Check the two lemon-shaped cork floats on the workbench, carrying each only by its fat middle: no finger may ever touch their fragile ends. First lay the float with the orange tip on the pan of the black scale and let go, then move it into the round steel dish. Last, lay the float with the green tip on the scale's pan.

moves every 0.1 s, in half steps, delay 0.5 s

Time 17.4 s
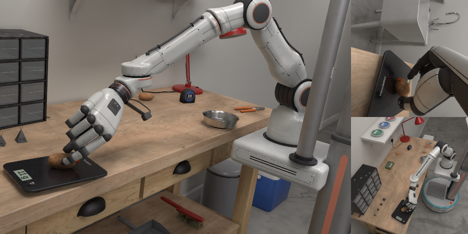C516 R445600486430571486519500402034t521528677i521605678m509563597r486557586l469556578e559499565

Rr500500503l501500503
R500500500t500503500i500496500r500500503l501500503
R491514499500502500500i500496499r500500501l501500501
R480530496500504500500t500507499i500492499m500500497r500500497l500500498
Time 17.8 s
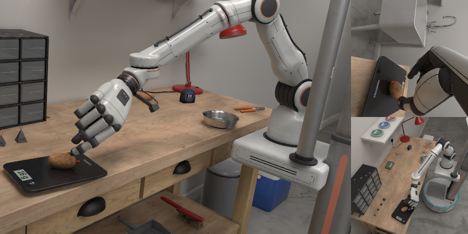C516 R449595487430570486520500402035t522528677i522605678m509562604r486557590l469556581e564494567

R475536495500504500500t500501500i500498500m500500501r499500500l500500501
R475536495t500503500i500496500m501500500r499500500l501500500
R480526498t500498500i500502500m500500502r500500502l501500502
R487516498
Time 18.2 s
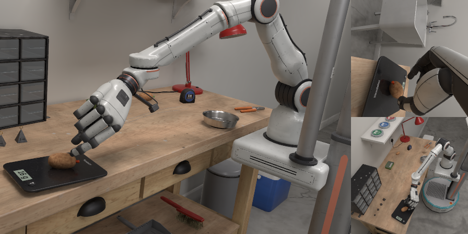C516 R448596487431571486520500402032t522529677i522604678m509562605r486557594l470555584e564494567

R496506499
hold
hold
R498498501t500502500i500498500
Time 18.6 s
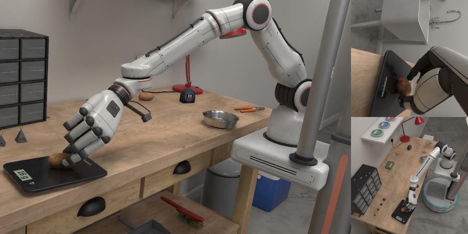C516 R442604486431571488518500402026t522533676i522599678m509562604r485557593l470555584e557501564

Rt500504500i500496500
Ri499496500
R503498501t499504500i499496500
Ri499496500
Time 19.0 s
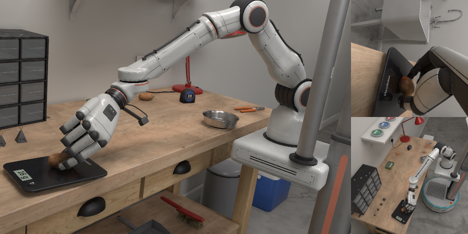C516 R441606486431571488518500402029t522531676i522601678m509562605r486557594l470555585e556502564

Rt500503500i500495500
Rt500503500i500495500
R501496502t500503500i500495500
R501484502t501500500i500498499
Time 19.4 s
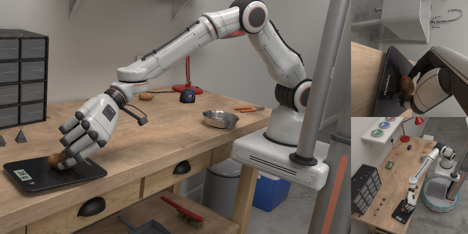C516 R441606485431571488518500402024t522535676i522598678m509562605r486557594l470555585e556502564

R503468503t501503499i501495498m500500499r500500498l500500498
R509452510t501508498i501492498m500500495r500500496l500500496
R520444521500502500500t500510498i501492498r500500496l501501496
R535446543m500500495r500500496l501501496
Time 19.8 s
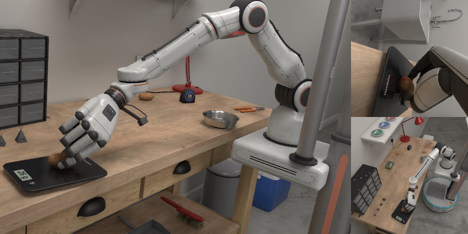C516 R441606485430571488518500402019t521538676i521594678m509561605r486557594l470555585e556502564

R549458566i501492498m500500496r500500496l501501496
R554478581m500500496r500501496
R557492589502502499500m500500496r500501496l500501497
R554502594m500500496r500501496l500501497
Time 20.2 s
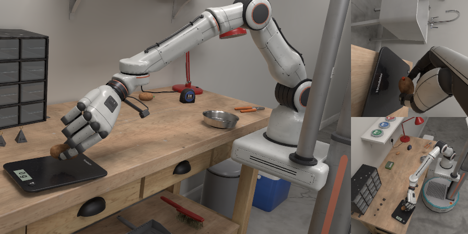C516 R442598487430571487518500402018t522538676i522592678m509562602r486557591l470556582e559499565

R548502596m500500496r500501496l500501497
R545504599501502497500m500500496r499501497l500501497
R543502599
R543502599501504497500m500502498r499502498l500501498
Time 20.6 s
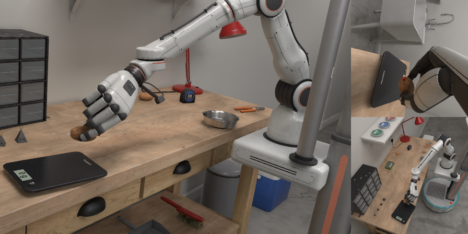C516 R452591501430570488517500401017t521538676i522592678m509562596r486557586l470557577e569489573

R543504599
R543504598
R543502599504502499500
R545502599504504499500
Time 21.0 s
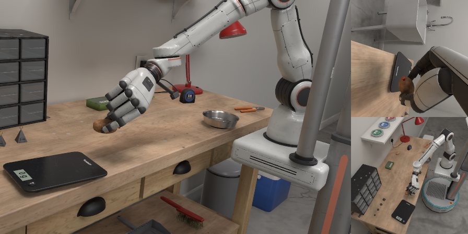C516 R463591522430570488516499401017t521538676i522592678m509562591r486558581l469558573e579482582

R547502598
R551502597
R553502596
R556502593503504497500
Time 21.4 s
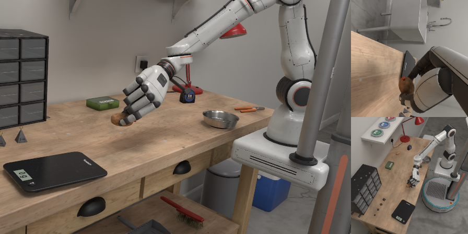C516 R472591543429570489515499401018t521538676i522592678m509564590r485560580l469559572e589478589

R559502590
R562502587
R564502586
R568504585
